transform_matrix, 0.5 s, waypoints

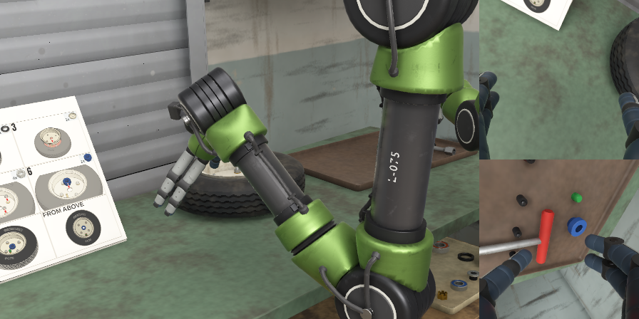R 618 -580 92, 54 -20 -82, 83 31 47, 57, tips 0 -38 145, 12 36 146, -12 35 146. L 509 219 153, 59 0 -81, 28 -94 20, 126, tips 0 76 145, 12 -74 147, -12 -74 146. Base. Camera -344 849 505, 72 -63 -29, -66 -75 -4
right matrix: -0.162 0.826 0.539 0.618 0.928 0.313 -0.201 -0.580 -0.335 0.468 -0.818 0.092; gripper: 0.057; thumb: 0.000 -0.038 0.145; index: 0.012 0.036 0.146; middle: -0.012 0.035 0.146
left matrix: 0.762 0.278 0.585 0.509 0.341 -0.940 0.003 0.219 0.551 0.197 -0.811 0.153; gripper: 0.126; thumb: 0.000 0.076 0.145; index: 0.012 -0.074 0.147; middle: -0.012 -0.074 0.146
base: 0.000 0.000 0.000

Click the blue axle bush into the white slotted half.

right matrix: 0.634 0.423 0.647 0.627 0.729 -0.606 -0.318 -0.562 0.258 0.674 -0.693 0.083; gripper: 0.046; thumb: 0.000 -0.031 0.145; index: 0.012 0.030 0.146; middle: -0.012 0.030 0.146
left matrix: 0.762 0.278 0.585 0.509 0.341 -0.940 0.002 0.219 0.551 0.198 -0.811 0.152; middle: -0.012 -0.074 0.147
